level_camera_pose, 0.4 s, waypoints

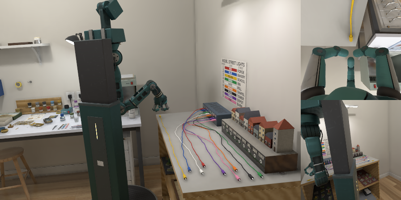R 38 507 1770, -5 81 58, -90 -29 32, 14, tips 0 -16 137, 13 8 136, -13 8 137. Base. Camera 572, -2 24 97, 100 7 0
R510627693495581558410471532014t500500500i500500500m500500500 B500500500

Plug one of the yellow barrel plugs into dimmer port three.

R509642694494581558410471531014i500501500
